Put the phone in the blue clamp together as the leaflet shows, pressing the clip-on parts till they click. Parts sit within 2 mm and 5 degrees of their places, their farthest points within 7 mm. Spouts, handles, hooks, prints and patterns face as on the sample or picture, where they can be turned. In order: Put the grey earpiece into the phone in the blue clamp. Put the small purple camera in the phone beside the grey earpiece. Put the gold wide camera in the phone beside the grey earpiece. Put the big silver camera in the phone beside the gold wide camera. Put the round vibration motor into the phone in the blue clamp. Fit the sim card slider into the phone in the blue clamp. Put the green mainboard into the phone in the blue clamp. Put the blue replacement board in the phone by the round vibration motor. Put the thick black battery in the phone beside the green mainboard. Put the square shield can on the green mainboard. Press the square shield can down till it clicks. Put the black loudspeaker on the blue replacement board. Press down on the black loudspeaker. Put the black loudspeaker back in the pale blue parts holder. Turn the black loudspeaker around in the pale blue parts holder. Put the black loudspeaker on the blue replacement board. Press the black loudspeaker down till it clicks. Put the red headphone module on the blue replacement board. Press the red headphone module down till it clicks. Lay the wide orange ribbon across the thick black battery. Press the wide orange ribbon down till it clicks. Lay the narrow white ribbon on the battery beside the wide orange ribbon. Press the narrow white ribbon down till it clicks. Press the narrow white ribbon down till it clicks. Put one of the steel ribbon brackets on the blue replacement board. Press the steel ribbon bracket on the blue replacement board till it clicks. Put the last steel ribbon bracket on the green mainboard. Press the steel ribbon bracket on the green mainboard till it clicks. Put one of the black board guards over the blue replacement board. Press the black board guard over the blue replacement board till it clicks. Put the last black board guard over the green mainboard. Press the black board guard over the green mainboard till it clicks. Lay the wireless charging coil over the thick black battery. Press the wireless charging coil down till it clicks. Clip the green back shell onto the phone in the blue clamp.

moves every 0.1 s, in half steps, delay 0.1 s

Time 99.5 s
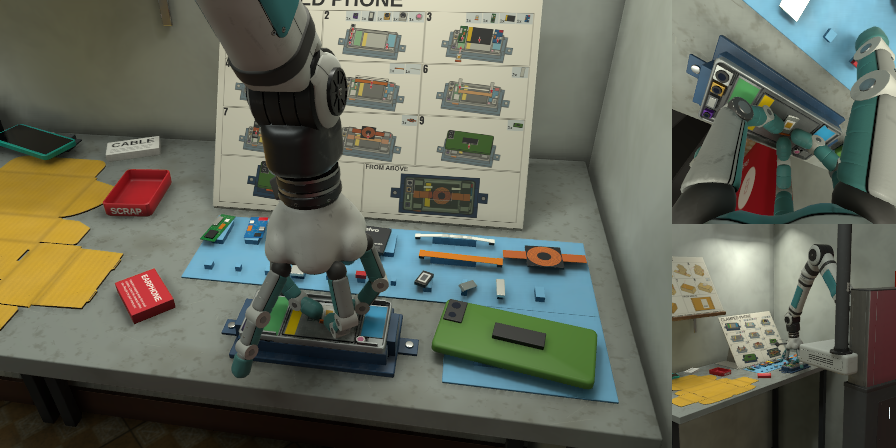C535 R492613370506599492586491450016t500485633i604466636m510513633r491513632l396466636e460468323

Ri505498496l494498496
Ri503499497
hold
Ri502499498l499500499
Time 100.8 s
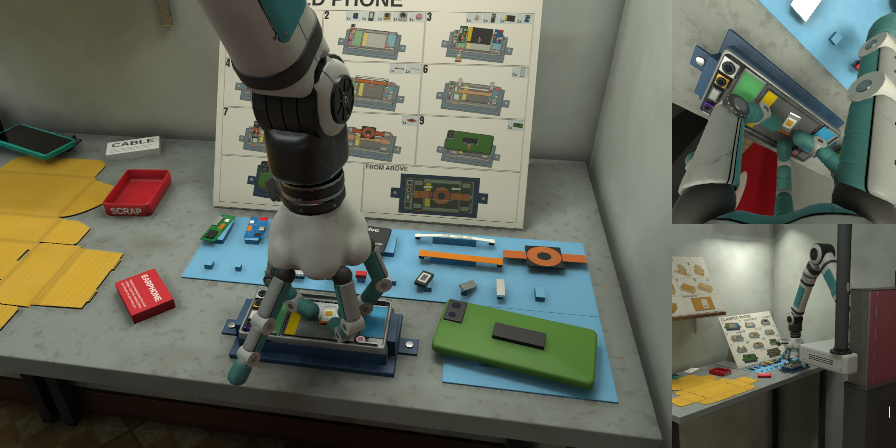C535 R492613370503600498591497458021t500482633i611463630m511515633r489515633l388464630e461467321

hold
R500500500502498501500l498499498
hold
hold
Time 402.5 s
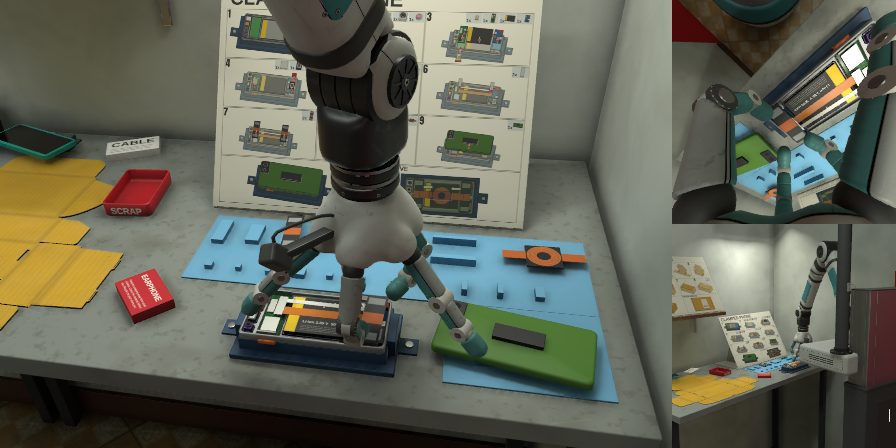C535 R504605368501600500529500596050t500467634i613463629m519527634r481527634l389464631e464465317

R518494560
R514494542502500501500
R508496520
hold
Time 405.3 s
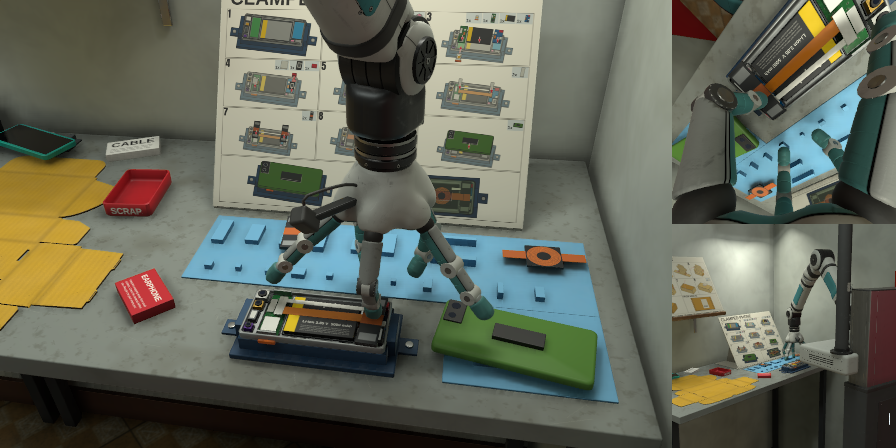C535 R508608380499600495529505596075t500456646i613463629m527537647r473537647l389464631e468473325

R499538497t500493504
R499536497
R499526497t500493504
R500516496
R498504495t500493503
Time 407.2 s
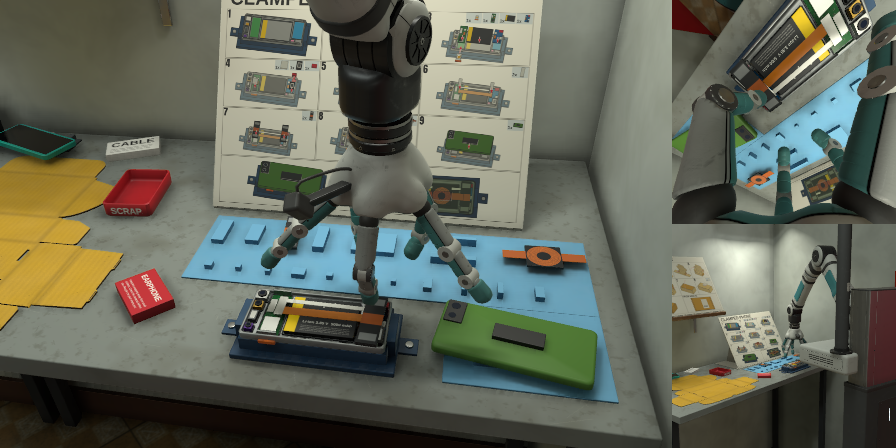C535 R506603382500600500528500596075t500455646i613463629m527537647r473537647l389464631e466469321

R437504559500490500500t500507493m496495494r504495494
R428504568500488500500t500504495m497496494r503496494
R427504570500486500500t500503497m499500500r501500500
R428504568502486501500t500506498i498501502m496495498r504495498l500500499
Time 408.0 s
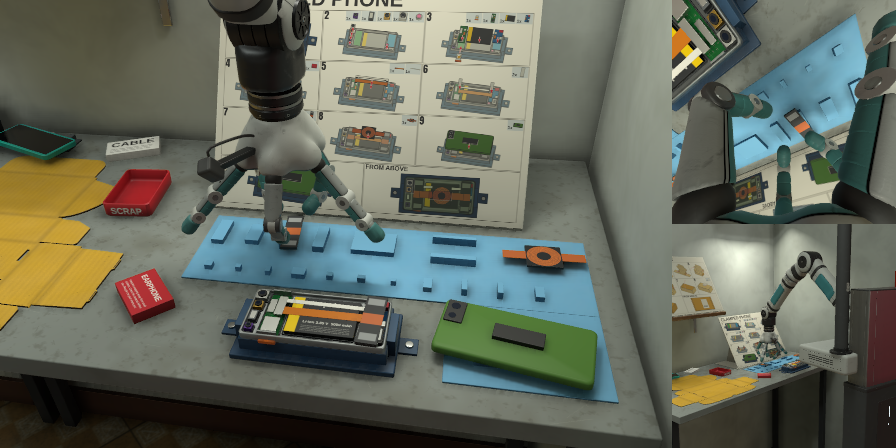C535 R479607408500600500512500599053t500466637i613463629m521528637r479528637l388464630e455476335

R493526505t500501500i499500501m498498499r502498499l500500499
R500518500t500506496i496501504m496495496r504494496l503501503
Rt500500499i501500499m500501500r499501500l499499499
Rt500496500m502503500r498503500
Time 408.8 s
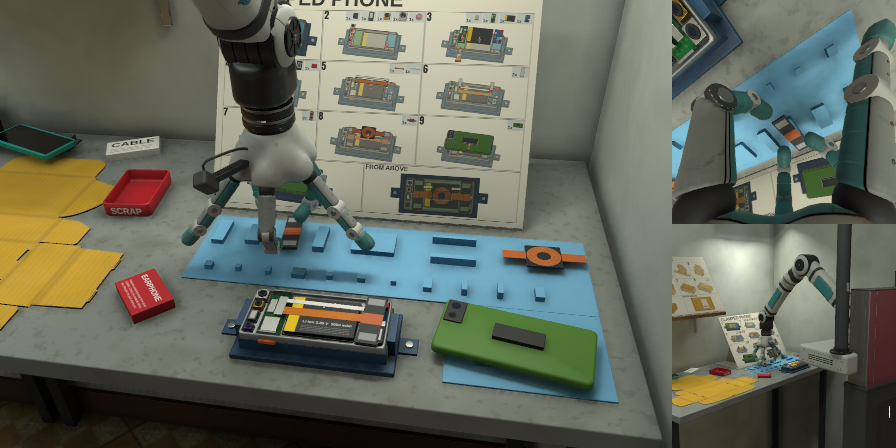C535 R477611410500600500511500599052t500466635i609465633m520528635r480528635l388463630e454479338

Rl499500499
R501500498
R506510501
R511522506500498500500
R511526506
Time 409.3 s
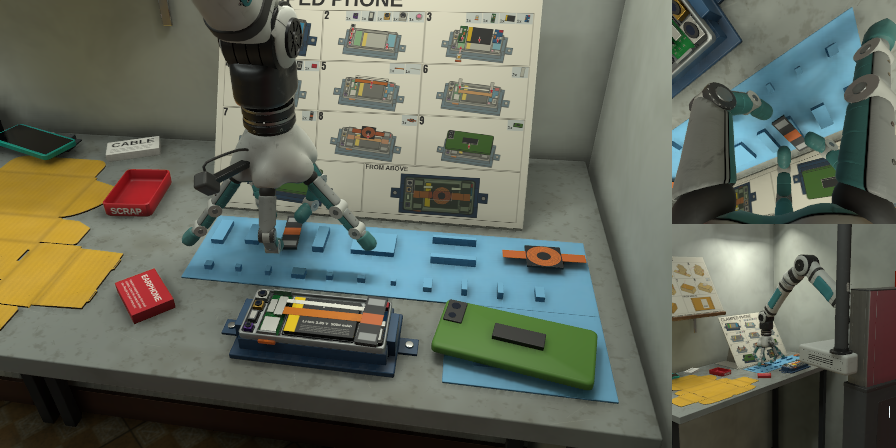C535 R478613410500600500511500599052t500466635i609465633m520528635r480528635l387463629e455481340

R506524501
R504514497
hold
hold
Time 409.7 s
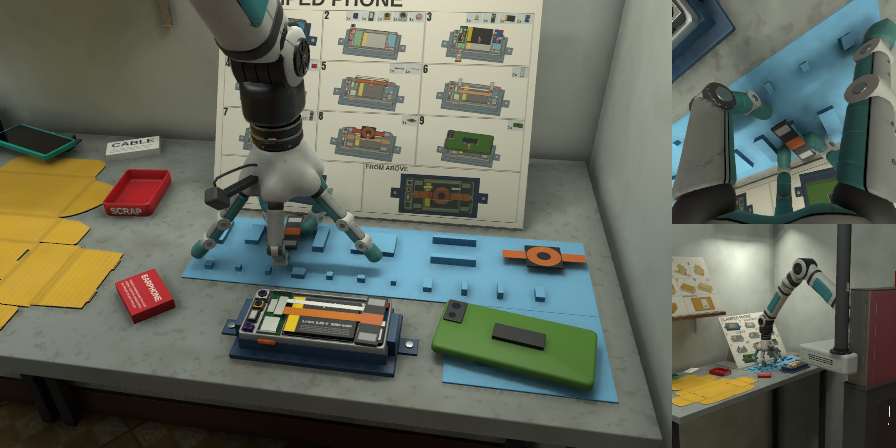C535 R479618411500600500510500600052t500466635i609465633m520528635r480528635l387463629e456484342

hold
R496500498t500504497m498497497r502497497
R491500500t500505497m497496497r503496497
R494500499t500501499m500499500r500499500
Rt500504498i502499498m498497499r502497499l503501502
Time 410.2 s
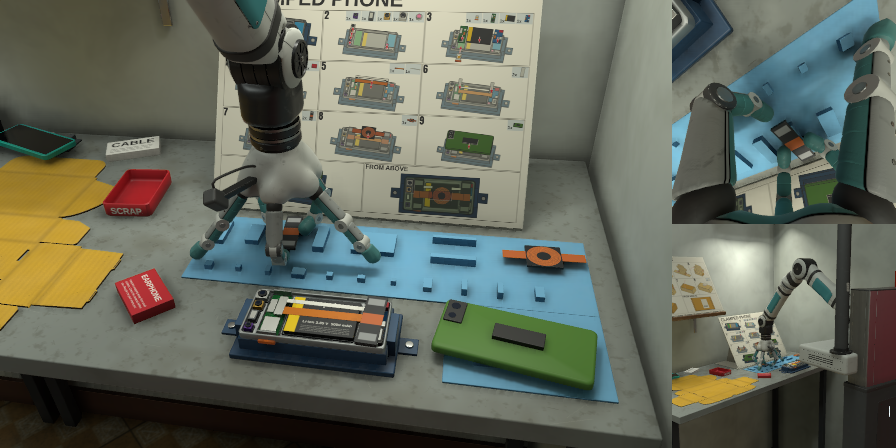C535 R478618411500600500510500599047t500469633i609465633m518526633r482526633l387463629e455484342

Rt500498500i504498496m499499499r501499499l500501500
Rt500501500l499500499
Rt500503499i502499498m496495497r504495497l501500501
Rt500500501i496501503m499498499r501498499l506502505
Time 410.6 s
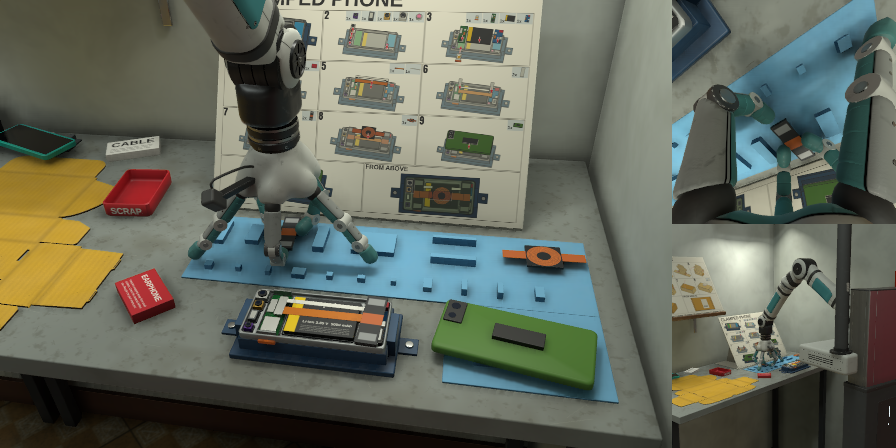C535 R478618411500600500510500599044t500469632i610464632m517524633r482524633l388464630e455484342

R500498500i496501503l506502505
Rt500500499i498501501m498498500r502498500l506502505
R502498501t500501499l504501503
Ri504499497l504501503
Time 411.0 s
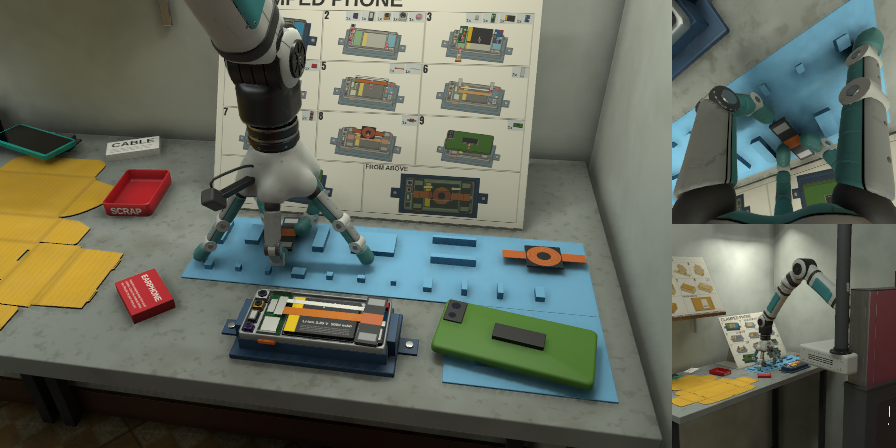C535 R478618412500600500510500599039t500471632i603467638m516521632r483521632l394466635e455484342

Rt500501500
Rl501500501
hold
Rr503499500
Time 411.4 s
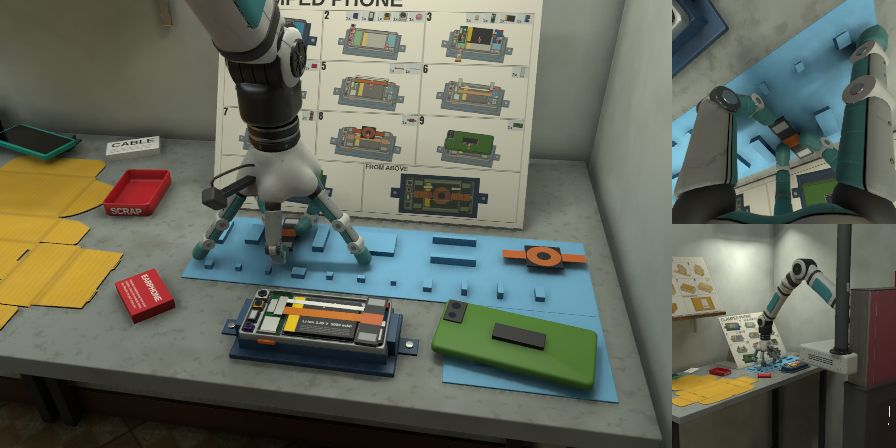C535 R478618412500600500510500600038t500472632i606465635m516520632r483520632l396466637e455484342

Ri501500499
hold
Rt500501500m497499500
hold
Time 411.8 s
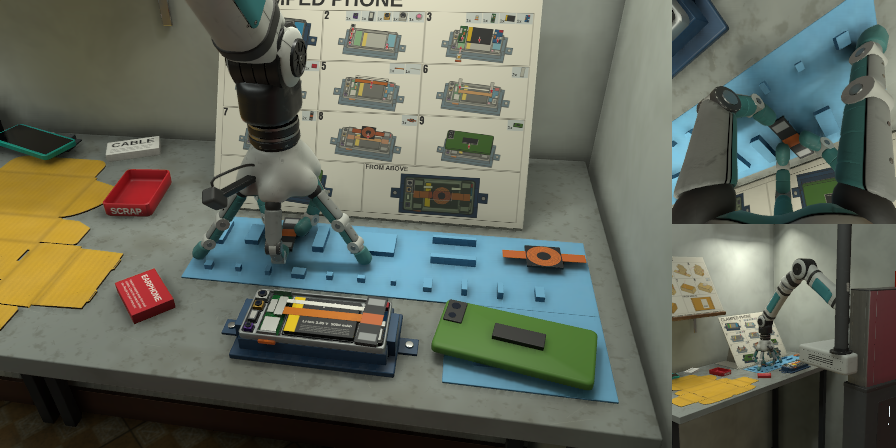C535 R478618412500600500510500599037t500472632i605466636m517520632r484520633l396466637e455484342

R499498497
R499496497m497499499r503499499
R499494497
R501490498t500501500m497499499
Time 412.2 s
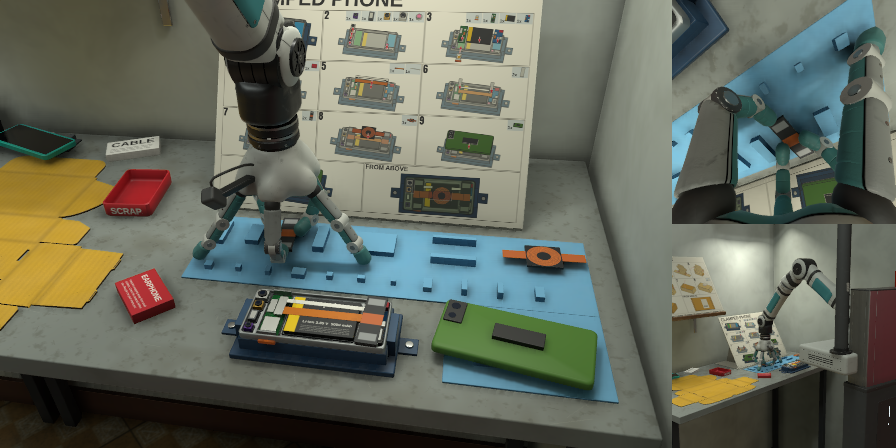C535 R478617412500600500510500599036t500473632i604466637m516520633r484520633l396466637e455484342

R501488498
R502490496r503499499
Rm497499499
hold
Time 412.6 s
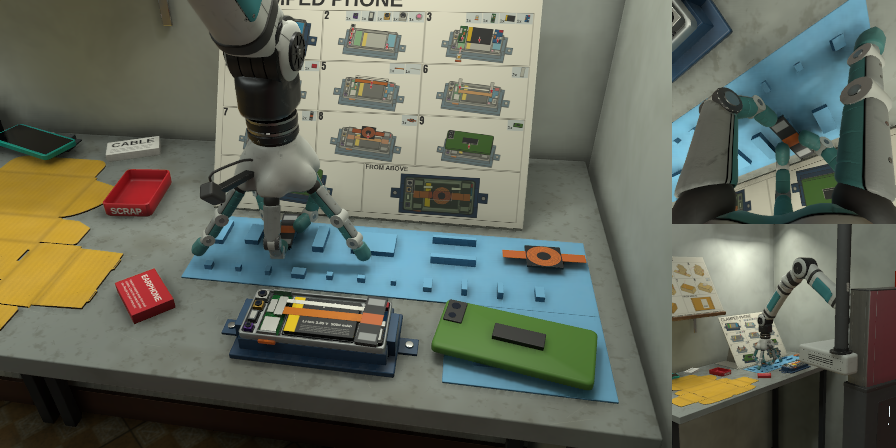C535 R478616412500600500510500600035t500474632i604466637m516519633r484519633l396466637e455483341

Rr503499499
Rm497499499
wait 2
R501498498r503499499
hold
R501486498
R502470496
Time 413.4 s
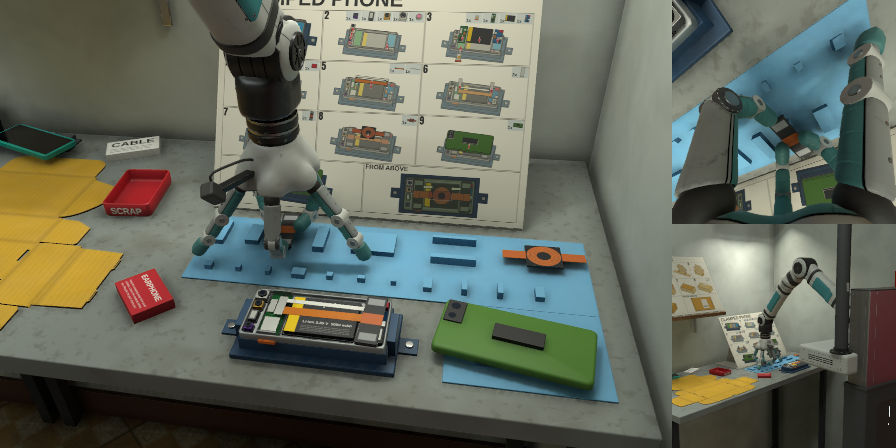C535 R478616412500600500510500600035t500474632i604466637m516519633r484519633l396466637e455483341

R500460484
R499462468500502500500
R499474450500504500500
R501488435497504501500
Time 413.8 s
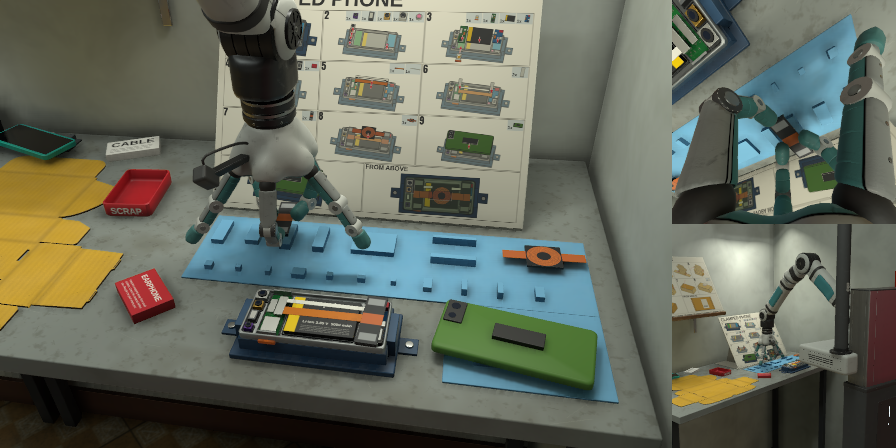C535 R478608406500600501511499599035t500474632i604466637m516519633r484519633l396466637e454475335

R500496428497504501500
R500498428498504499500
R499498425498504499500
R499498425498504499500
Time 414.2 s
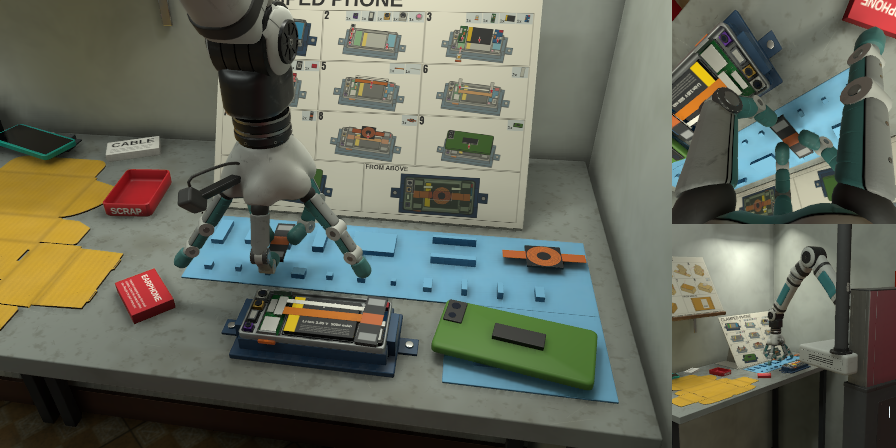C535 R477608393500600499514501599035t500474632i604466637m516519633r484519633l396466637e453470329

R501498426500504500500
R500500428499504502500
R498500431497504501500
R500500436498504499500
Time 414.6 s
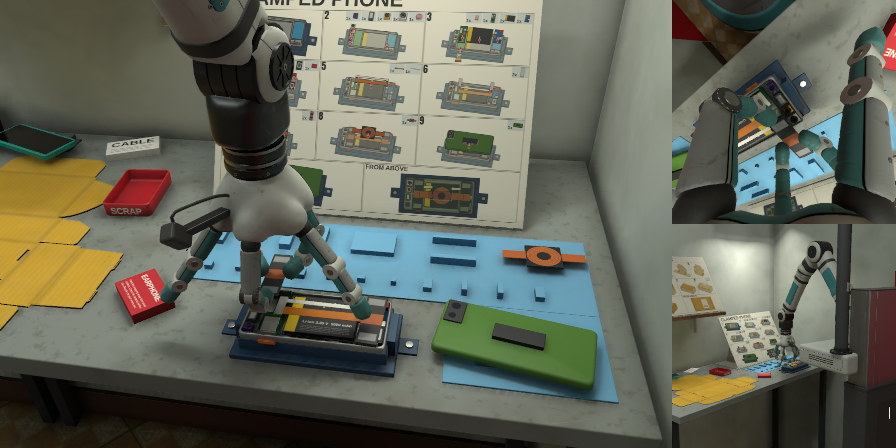C535 R477608375500600498517501598035t500474632i604466637m516519633r484519633l396466637e453463320

R499504454498504499500
R501512473
R501512489
R500506496
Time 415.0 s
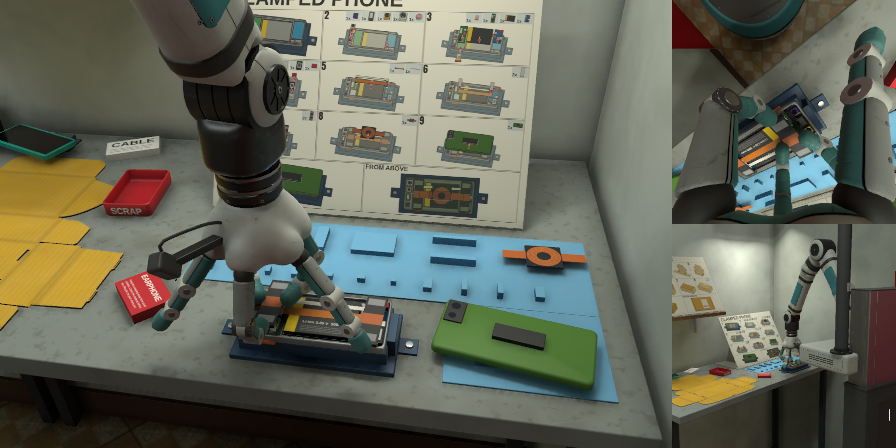C535 R477610369501600498519502598035t500474632i604466637m516519633r484519633l396466637e453462318

hold
hold
hold
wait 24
R502504496502500501500
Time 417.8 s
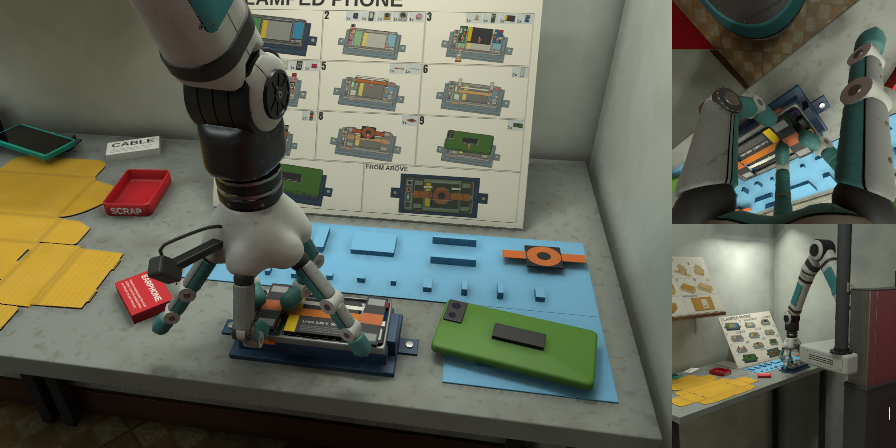C535 R477610369501600498519502598035t500474632i604466637m516519633r484519633l396466637e453463319

R502508496504498502500
R501506498
hold
hold
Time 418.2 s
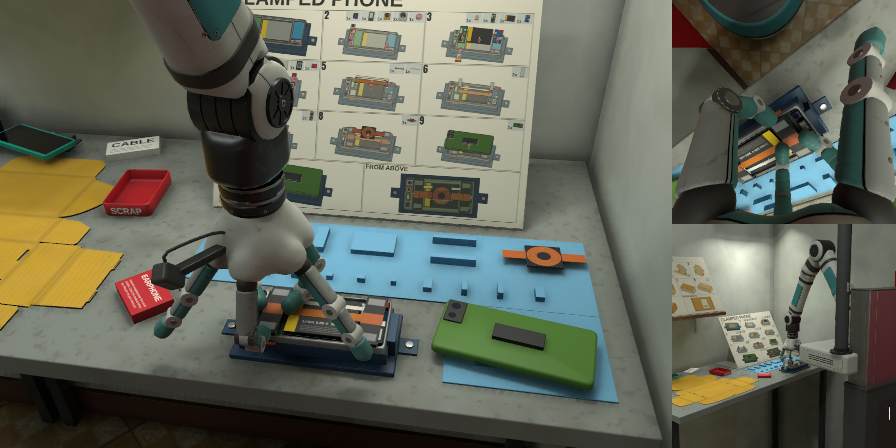C535 R477611369500600499518501598035t500474632i604466637m516519633r484519633l396466637e454463319

Rm497499499
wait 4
Rt500501500
hold
Ri504498497
Rt500498500m498501499r502501499l497499498
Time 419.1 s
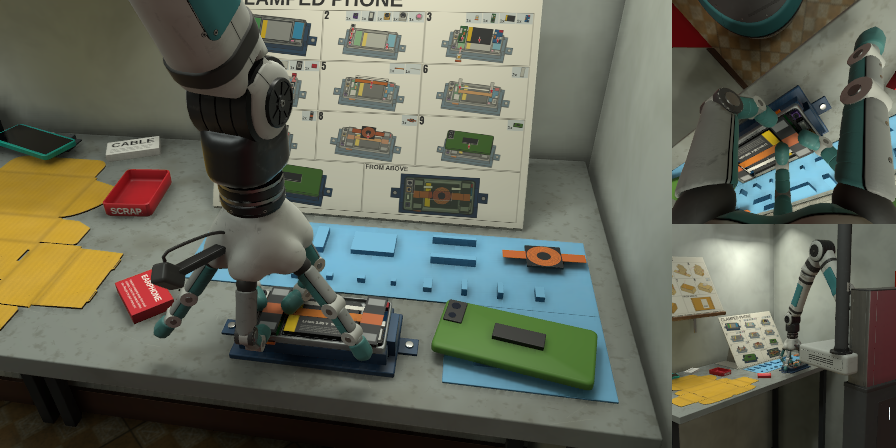C535 R477611369500600499518501598034t500475632i605466637m516519633r483518633l396466637e454463319

Rt500496501i507498494m501504500r500504500l493498494
Rt500495501m502506500r499506500l492497493
Ri505499496m502506500r499506500
Rr499506500l496499497
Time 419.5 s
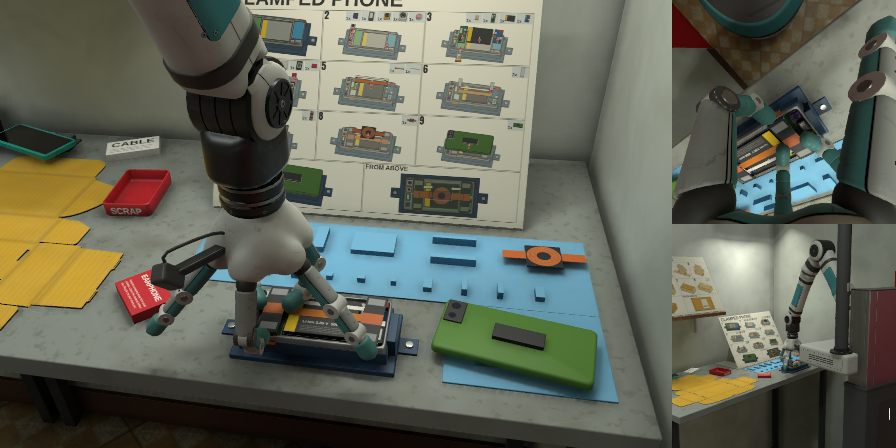C535 R477612369500600499518501598041t500470633i611464631m517522633r483522633l390464631e454463319

Rr499502500
hold
Ri502499498r500499500
hold
Rm500499500
Rt500498501i500500499m501502501r498502501
hold
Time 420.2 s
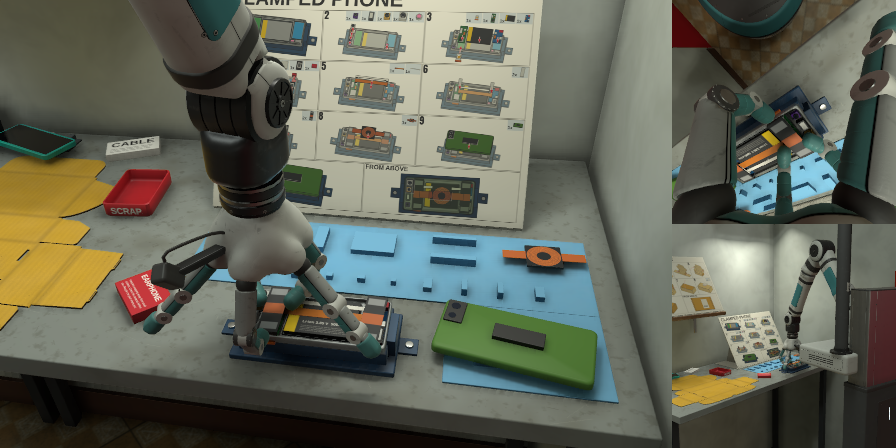C535 R477612369500600499518501598046t500469633i613463629m518525632r482525632l387463629e454463319

R501492498t500498501
R501478498m501501501
R502468501i500500501
R505468516
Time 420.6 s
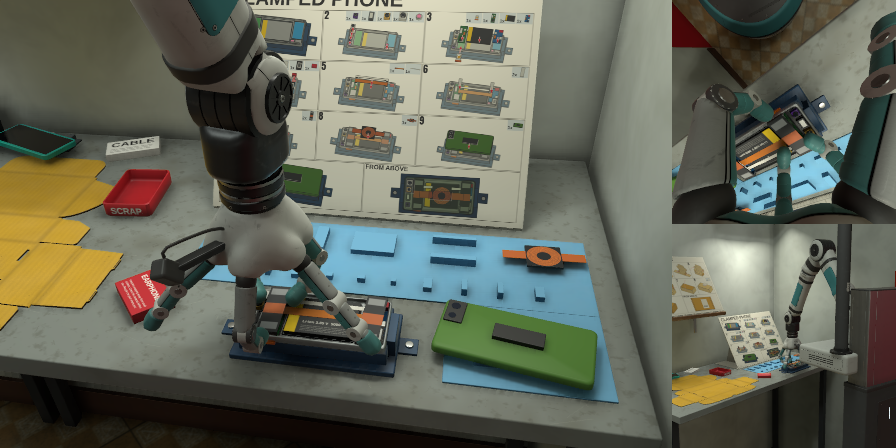C535 R477609369500600499518501598050t500467634i612464629m519527634r480527633l387463629e453461317

R508476536i500500501
R512484558
R513492566502500501500
R511494556i501500499
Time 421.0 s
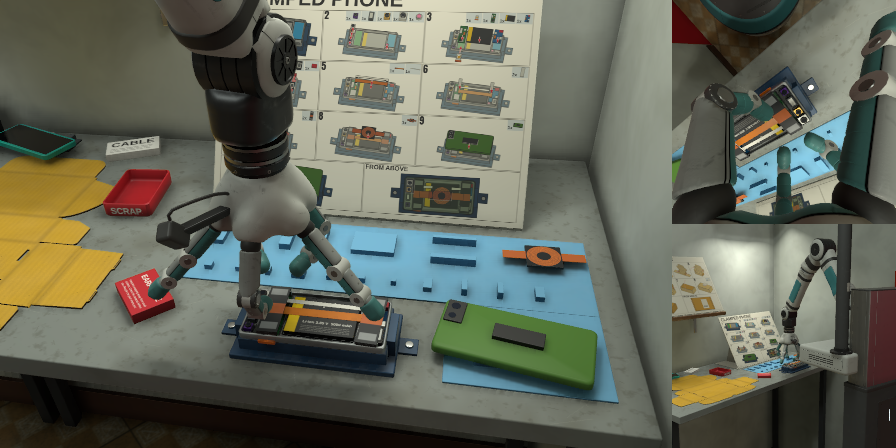C535 R478604377500600499518501598050t500467634i612464630m519527634r480527633l387463629e453463319

R508496536
R503496515
Ri502499498
hold
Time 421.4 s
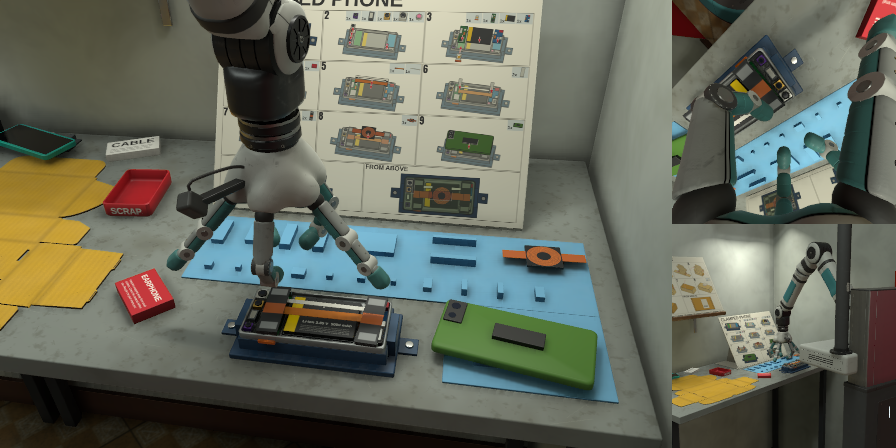C535 R480604386499600500518501598050t500467634i611464631m519527634r480527633l387463629e454465323

R502498496501500498500
hold
R501498498
hold
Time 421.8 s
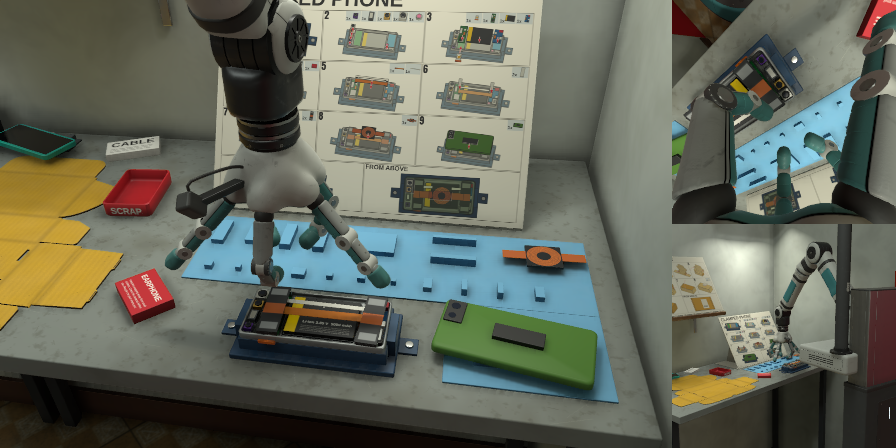C535 R480604386500600500518500598050t500467634i613463629m519527634r480527633l387463629e454465323

hold
R501502498t500498503m501502503r499502504
R501506498t500495506m503504507r497505507
R501508498t500491510m505507510r495507510
R499506497t500490509m505507508r495507508
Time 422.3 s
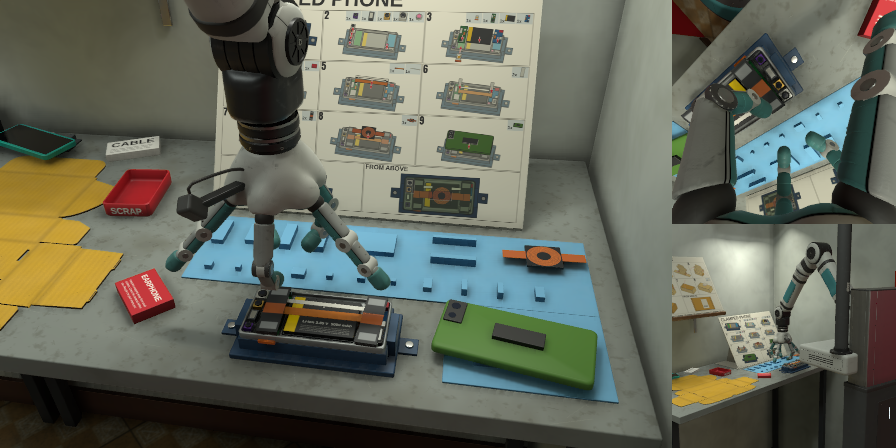C535 R480605386500600500518500598058t500464638i613463629m522530639r478530639l387463629e454466323

R499506497m505506506r496506506
R500508496t500496503
R502510496
R501510498
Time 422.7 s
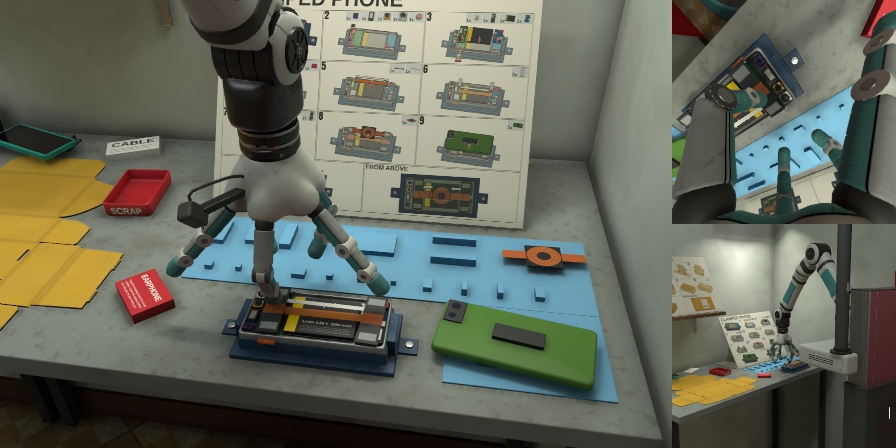C535 R480607385500600500518500598076t500454647i613463629m527537646r473537646l387463629e454467325

R501512498
R501518498
R501522498
R500528500t500499501
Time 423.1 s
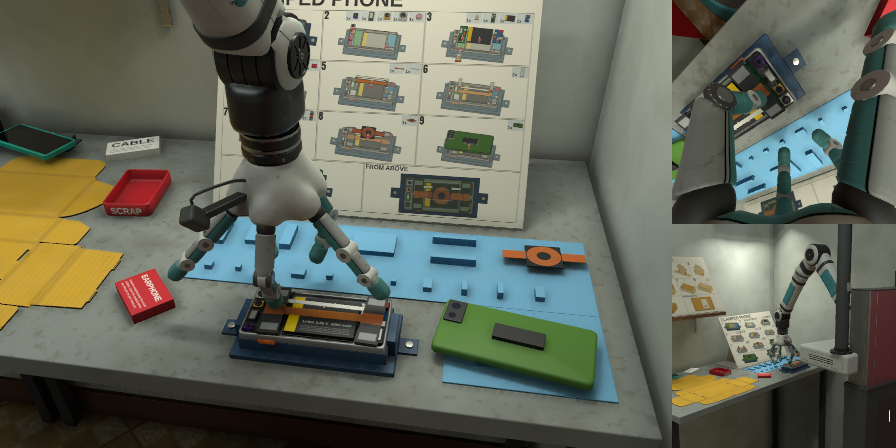C535 R480608385500600498518502598076t500455646i613463629m527538647r473538646l387463629e455468326

R499532497
R499536497t500499502
R500536500t500498503
Rt500497504
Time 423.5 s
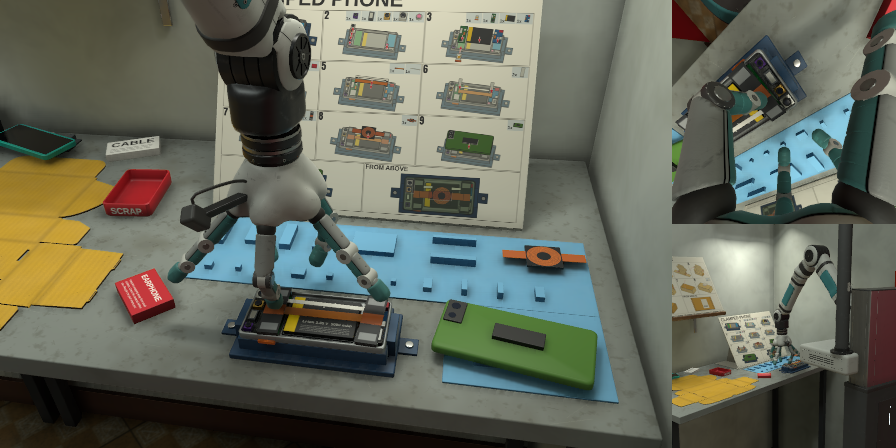C535 R480609385500600496518504598076t500456644i613463629m527538647r473538646l387463629e455469327

hold
Rt500497504
Rt500497504
Rt500497504
